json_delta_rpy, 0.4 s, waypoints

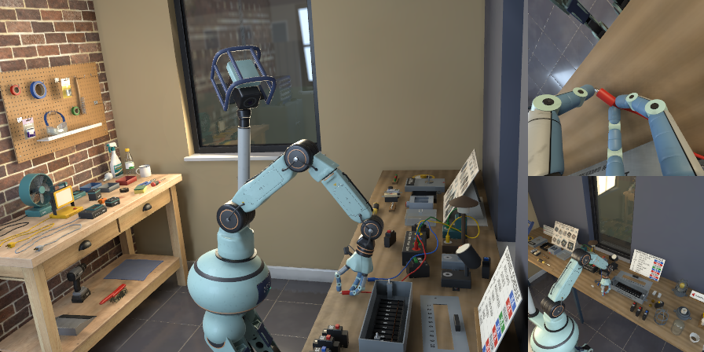R 428 -79 20, -32 -10 -94, 91 25 -34, 25, tips 0 -43 146, 9 3 143, -9 3 144. Base. Camera 749 -1683 908, -34 90 -26, 94 33 -10

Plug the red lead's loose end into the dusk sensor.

{"arm": {"position": {"x": -0.4, "y": 0.1, "z": 33.5}, "grip": 0.07, "thumb": {"thumb_x": 0.0, "thumb_y": -0.2, "thumb_z": 0.0}, "index": {"index_x": -9.1, "index_y": -0.4, "index_z": -4.1}, "middle": {"middle_x": 9.1, "middle_y": -0.3, "middle_z": -4.2}}, "base": {"forward": 0.0, "left": -0.4, "turn_left": 0.0}}
